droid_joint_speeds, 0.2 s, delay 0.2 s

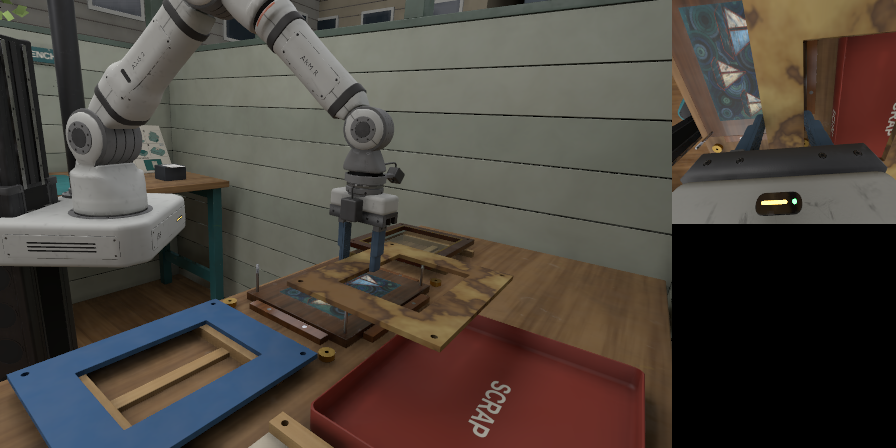R joints 26 41 93 0 47 -72, 584 -257 118, 0 0 -100, 71 -70 0, 55. Torso joints 521. Base. Camera 466 -892 351, 11 96 -26, 99 -10 5

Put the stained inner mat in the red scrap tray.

[0.21, 0.47, -0.93, 0.00, 0.47, -0.21, 0.57, 0.000, 0.000, 0.000, 0.00]
